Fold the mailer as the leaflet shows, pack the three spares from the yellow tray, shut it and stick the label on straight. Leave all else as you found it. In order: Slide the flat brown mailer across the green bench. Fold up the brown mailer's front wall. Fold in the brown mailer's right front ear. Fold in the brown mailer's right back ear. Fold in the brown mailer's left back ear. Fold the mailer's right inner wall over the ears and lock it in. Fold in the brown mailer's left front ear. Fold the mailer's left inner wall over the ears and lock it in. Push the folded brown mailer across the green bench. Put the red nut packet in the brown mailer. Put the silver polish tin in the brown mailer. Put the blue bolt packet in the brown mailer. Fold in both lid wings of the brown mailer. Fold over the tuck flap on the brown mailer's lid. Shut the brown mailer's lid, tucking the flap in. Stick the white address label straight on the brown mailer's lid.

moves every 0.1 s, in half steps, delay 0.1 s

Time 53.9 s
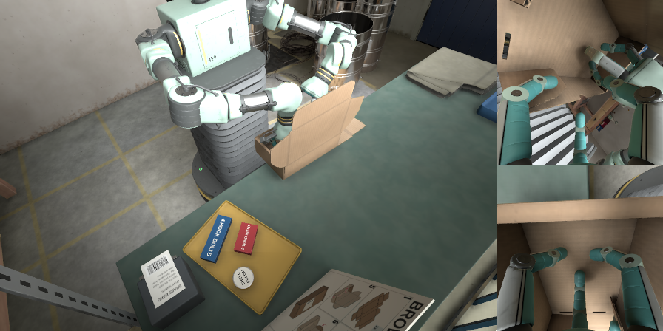C552 R518674401501600498498502600039t500469645i522512644m477513644e451601384 L527656425441571461518464408080t500548646i541477646m458476647e582633513

L500500500i499499501
Li499499500
L500500498
Li500499500
Li500498500
Li501498500
hold
L520498500
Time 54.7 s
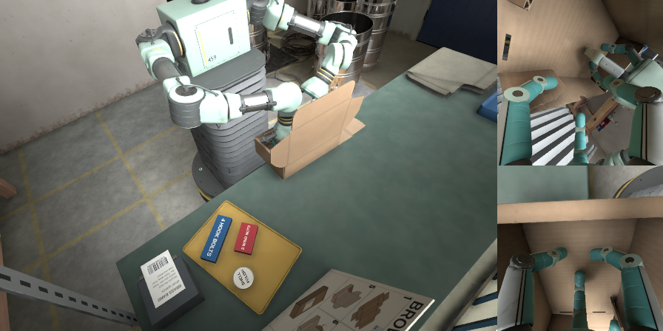C552 R518674401501600498498502600039t500469645i522512644m477513644e451601384 L527656425441571461518464408080t500548646i541476647m458476647e582633513

L561498498i501499500
L600496507500500502500
L620492529495500508500
L613490554489496513500t500495500i496503500m504502500
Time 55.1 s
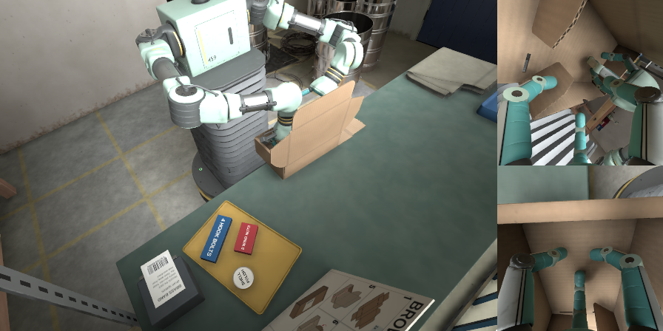C552 R518674401501600498498502600039t500469645i522512644m477513644e451601384 L540656426440570461518464408080t500548646i541475647m458476647e583631517

L595494576480488516500
L567500586472480517500t500495500i496503500m504502500
L543508585468474517500i497502500m504502500
L525516585466470517500t500491499i488507498m512507498
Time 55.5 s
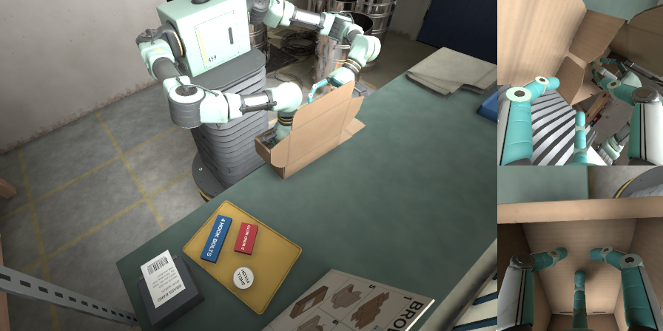C552 R518674401501600498498502600039t500469645i522512644m477513644e451601384 L553656439438557446530454416071t500543646i538478647m462478647e583632539

L519524588468468515500t500498500i497502499m503502499
L520536597470470513500t500501500i501500500m499500500
L527552603479476510500t500504501i505497501m495497501
L531568606485484506500
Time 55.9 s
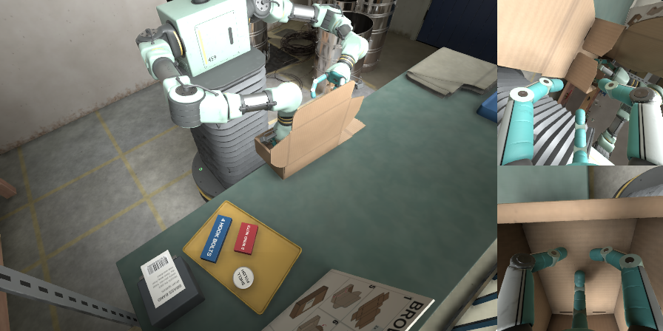C552 R518674401501600498498502600039t500469645i522512644m477512644e451601384 L557660454445542428547444432065t500542646i535480646m465480646e577630565

L533580606
L529572590
L518548558
L507522527
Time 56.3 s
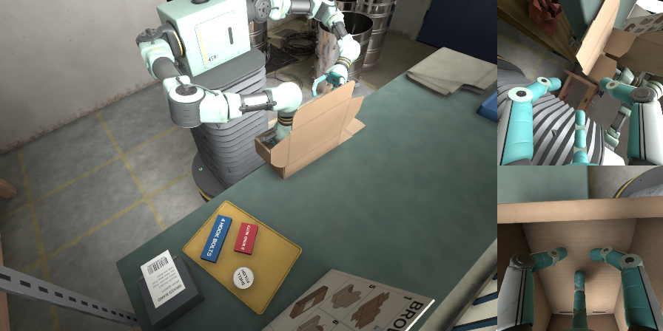C552 R518674401501600498498502600039t500469645i522512644m477512644e451601384 L562672469447539425550443435068t500542647i536479647m464479647e573626576

hold
hold
hold
L504528500
L508558501
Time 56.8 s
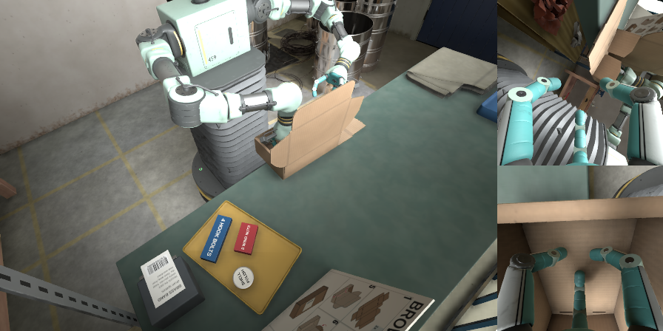C552 R518674401501600498498502600039t500469645i522512644m477512644e451601384 L562673470447539425550443435068t500542647i536479647m464479647e572627576

L512584501
L514586499
L518566484
L523538470500502498500
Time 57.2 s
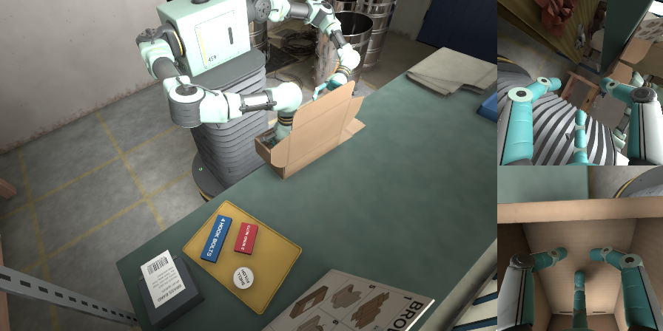C552 R518674401501600498498502600039t500469645i522512644m477512644e451601384 L565686470447538425550443435068t500542647i536479647m464479647e570637573

L524498462500504496500
L522464466499508492500
L513432471494516485500
L504414478490524477500
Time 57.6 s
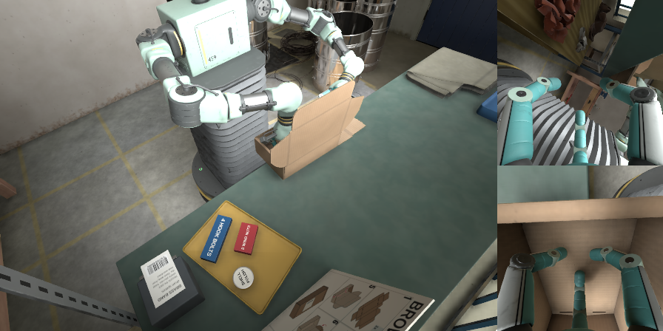C552 R518674401501600498498502600039t500469645i522512644m477513644e451601384 L569686464445539426547441434068t500542647i536479647m464479647e572639567

L498410478487530472500
L497414474485534468500
L493428471485536466500
Rm496503502 L491438469485536466500
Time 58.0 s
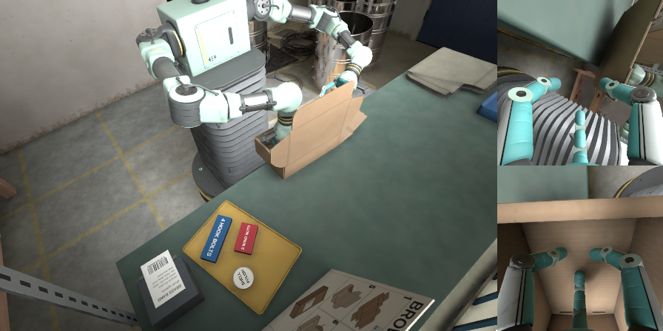C552 R518674401501600498498502600039t500469645i522512644m477513644e451601384 L569672461440543433526431433067t500542647i536479647m464479647e576634563

L490444465485536466500
L488448459485536466500
L487450450485536466500t500501500
L486454444485536466500
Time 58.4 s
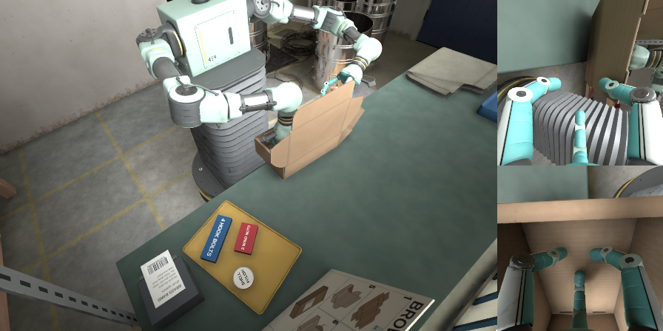C552 R518674401501600498498502600039t500469645i522512644m477513644e451601384 L567663455436550441498423437067t500541647i536479647m464479647e580633554

L480462442487536468500t500502500
L474470445487534468500
L467476448485534468500
L463480452485534466500
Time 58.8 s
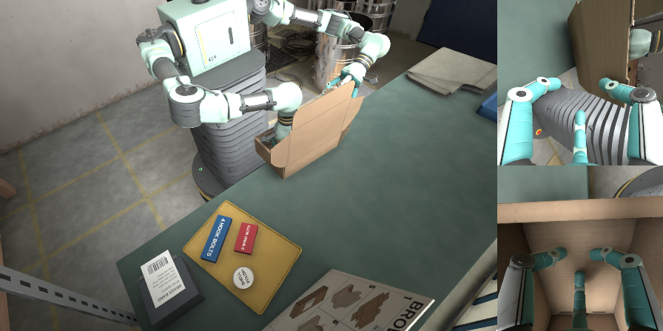C552 R518674401501600498498502600039t500469645i522512644m477513644e451601384 L564658446435557451472421446067t500541646i536479647m464479647e583633541

L459480451485536466500t500502500
L459482453487534468500
L469486467490524477500
hold
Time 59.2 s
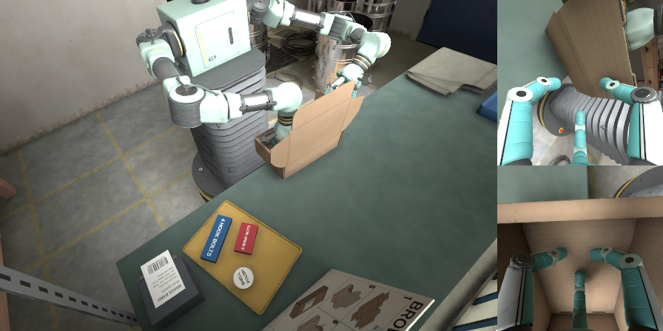C552 R518674401501600498498502600039t500469645i522512644m477513644e451601384 L558655439437565458448424460068t500542646i536479647m464479647e584631530

hold
hold
hold
L477496486505500490500
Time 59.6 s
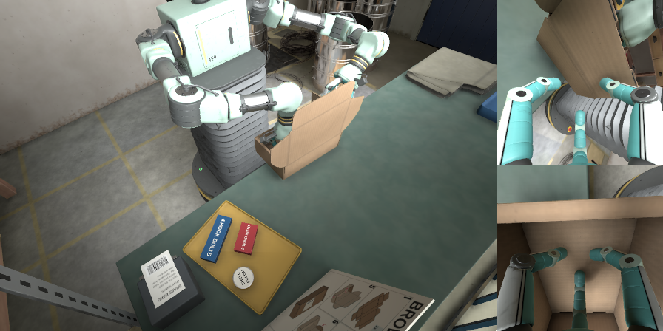C552 R518674401501600498498502600039t500469645i522512644m477513644e451601384 L557655438438567459444426463068t500542646i536479647m464479647e584631529

L459496472512500481500
L447500466519500470500
L453506469524500464500
L462514476526500461500t500502501
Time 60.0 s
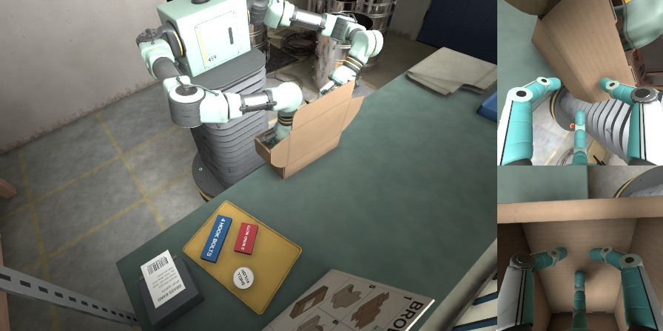C552 R518674401501600498498502600039t500469645i522512644m477513644e451601384 L551655434448578465435437457067t500541646i536479647m464479647e585628521

L472518481526500459500
L479522486529500457500
L485524490529500457500t500503501
L490526495529500457500
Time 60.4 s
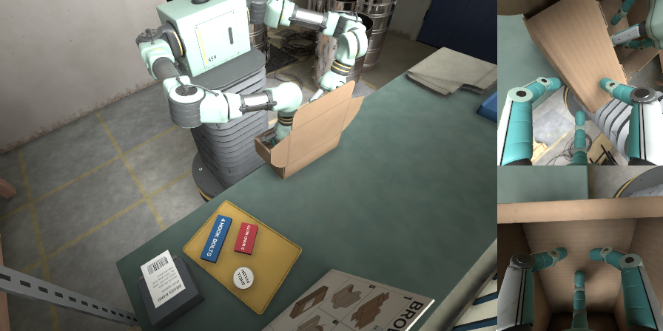C552 R518674401501600498498502600039t500469645i522512644m477513644e451601384 L548659431467592479423461450068t500542647i536479647m464479647e585621510

L492526497526500459500t500500501i499501500m501501500
L494526497524500462500t500495499i495503499m506503499
L496526498522500466500t500492498i491505498m509505498
L498524498517500474500t500494499i493504499m507504499
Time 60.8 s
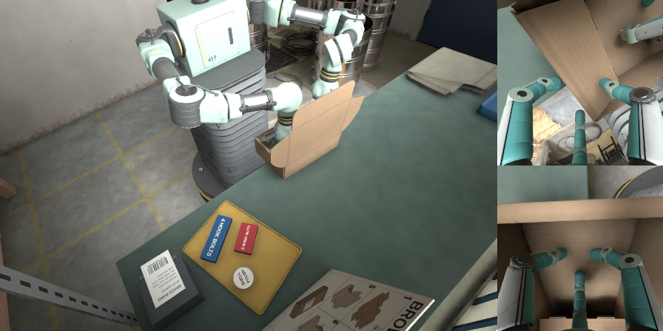C552 R518674401501600498498502600039t500469645i522512644m477513644e451601384 L547663431488599492417485446059t500539646i532481646m468481646e583615499

L498522500512500479500
L498522500510500485500
L498520500507498489500
L498520500507500493500t500494499i495503499m504503499
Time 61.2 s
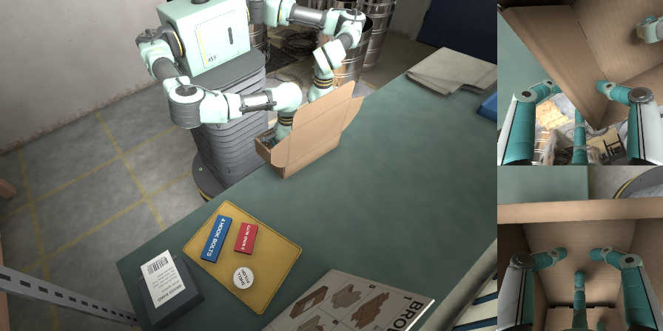C552 R518674401501600498498502600039t500469645i522512644m477513644e451601384 L547666431498600498416497446052t500536646i528484645m472484645e581613494

L498520500
L498522500m504503499
L496522498t500496500i497502500m504502500
L498520500t500496500
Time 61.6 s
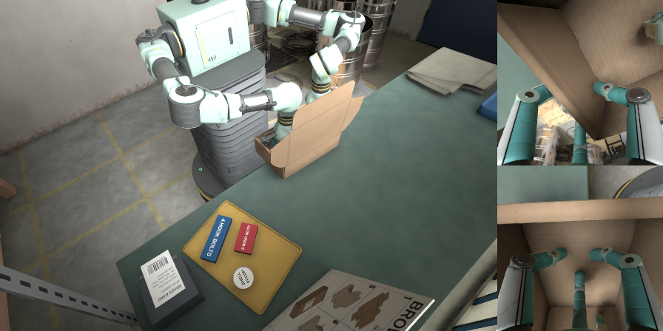C552 R518674401501600498498502600039t500469645i522512644m477513644e451601384 L547670431500600500416500446042t500531645i524486645m476486645e580614493

L498518500498500502500i498501500
L500514500498500504500t500495500i496503499m504503499
L500508500497500506500t500494499i494504498m505504498
L502504500497500506500t500494499i494505498m506505498
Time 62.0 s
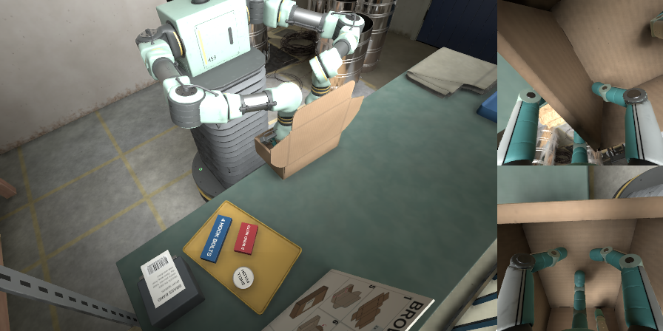C552 R518674401501600498498502600039t500469645i522512644m477513644e451601384 L547672431498600499416498446036t500528645i521486645m479487645e580616493

L502502502495498506500t500493498i493506497m507505497
L504502502495498508500t500492498i493507497m508506497
L504500502495500508500t500490498i492507497m508507497
L504500502495500508500t500489497i492507497
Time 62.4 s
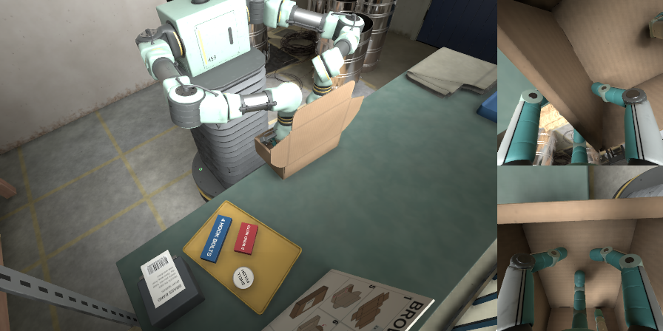C552 R518674401501600498498502600039t500469645i522512644m477513644e451601384 L547672431495600496416494445031t500528646i518488644m482488644e581617496

L504500502495500508500t500487496i493507497m506507497
L504500502495500510500t500486495i493508496m507508496
L506498503493500509500t500484494i491509495m509509495
L506498505493500509500
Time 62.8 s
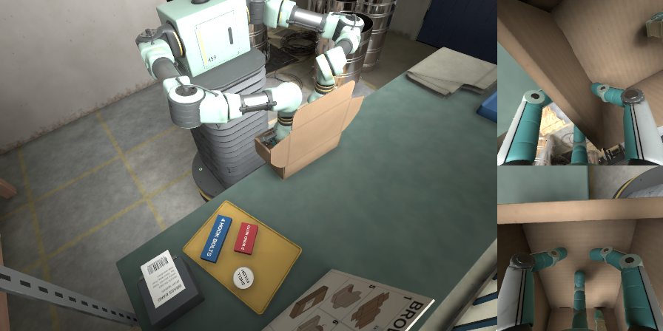C552 R518674401501600498498502600039t500469645i522512644m477513644e451601384 L547672431490599493417488446027t500527646i516489644m484489644e582619499

L506496503493500509500t500482493i491510495m509510495e502518518
L504496502
Lt500479491i492511494m508511494
hold
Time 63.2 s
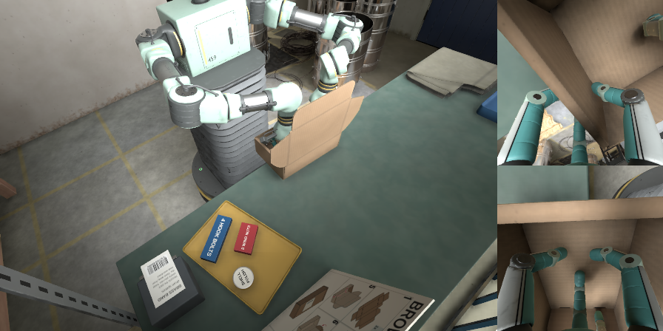C552 R518674401501600498498502600039t500469645i522512644m477513644e451601384 L548672431486599491417483446024t500528646i513490643m487491643e582621501

Lt500477490i492512494m508512494
Lt500479491i486510491m514510491
Lt500478490i485511490m515510490
Li486511490m515510490
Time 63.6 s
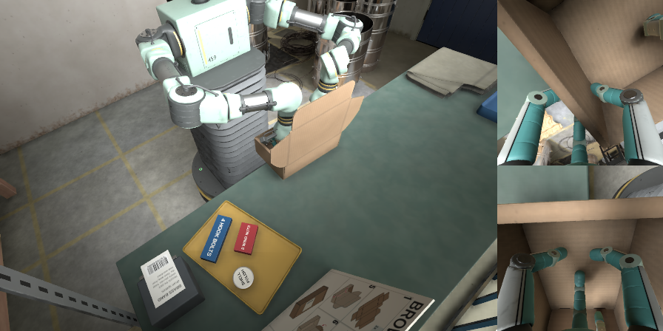C552 R518674401501600498498502600039t500469645i522512644m477513644e451601384 L548672432486599491417483446015t500524645i507492641m492492641e582621502

Lt500477490i487512491m513511491
Lt500478490i487512491m513511491
Lt500479490i486512490m513512490
Lt500481490i484513488m515512488
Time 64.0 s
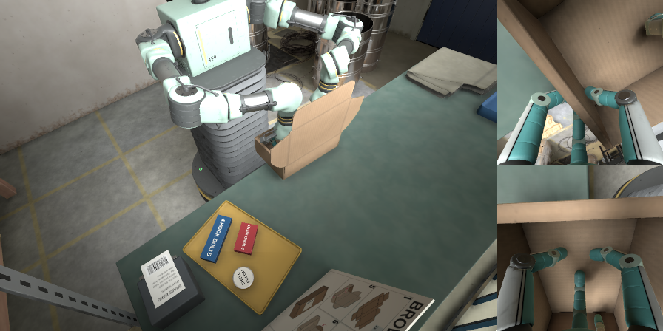C552 R518674401501600498498502600039t500469645i522512644m477513644e451601384 L548672432486599491417483446005t500515643i506493640m494493640e582621502

Lt500482490i483513487m517513487
Lt500481489i482514485m518514486
Lt500480488i481514484m519514485
Lt500479488i480515483m520515484
Lt500478487m520515483
Li479515482m521515483
L496496498502500498500t500482489i483513486m517513486
L496494498505500492500t500495497i497505497m503505497
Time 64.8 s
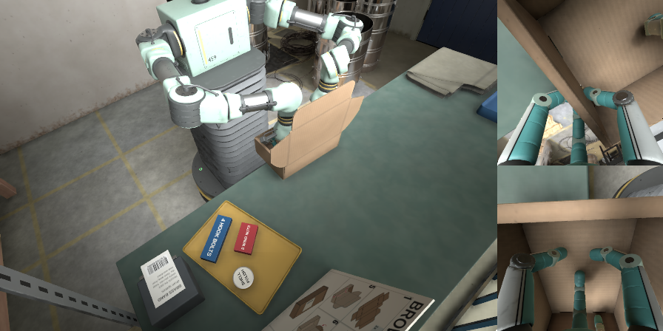C552 R518674401501600498498502600039t500469645i522512644m477513644e451601384 L548672432487599491417484446005t500514644i505493641m495493641e582621501

L496494498509500487500t500509502i513496504m487496504
L496492498510500483500t500513503i518493505m482493505
L498484498512500483500t500514503i517493505m483493505
L500472496512500483500t500508501i512495503m488495503
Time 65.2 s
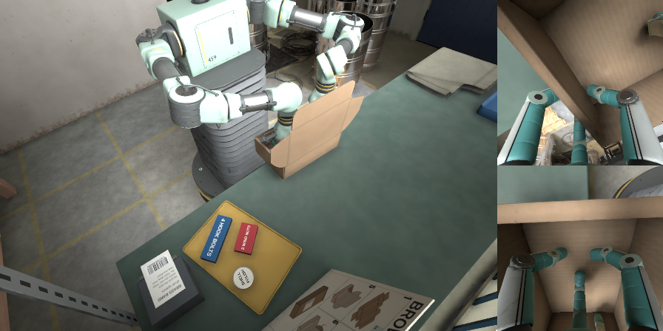C552 R518674401501600498498502600039t500469645i522512644m477513644e451601384 L548671432495600496416493446031t500525646i519488646m481488645e581617497

L507446493t500502500i505498501m496498501
L509414489505500492500i501500500
L512402483
L510408477
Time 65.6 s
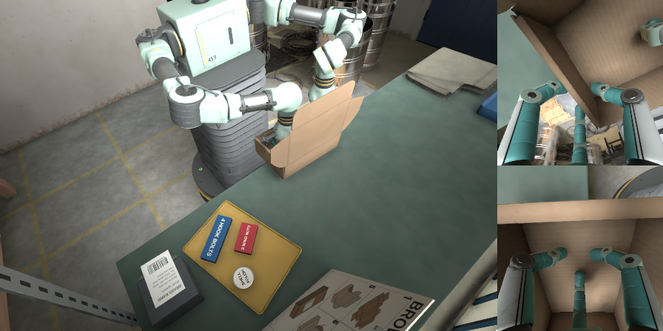C552 R518674401501600498498502600039t500469645i522512644m477513644e451601384 L550660430500600500416500445039t500528647i524486647m476486647e581607492

L499434472
L485464468
L479492474
L482516482
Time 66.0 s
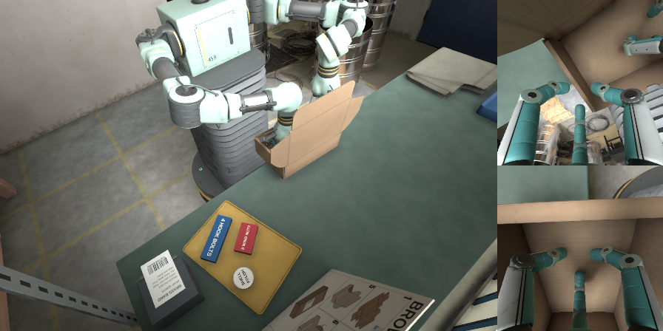C552 R518674401501600498498502600039t500469645i522512644m477513644e451601384 L548652425500600500416500446038t500527647i523486647m476486647e579601488

L489528491
L494534495
L498528500e496528496
L500520500
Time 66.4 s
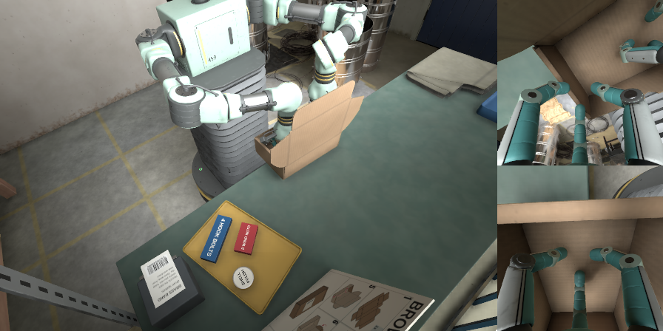C552 R518674401501600498498502600039t500469645i522512644m476513644e451601384 L547655424500600500416500445038t500527647i523487646m476487646e578604486

hold
L500518500i500499501
Lm501500502
hold
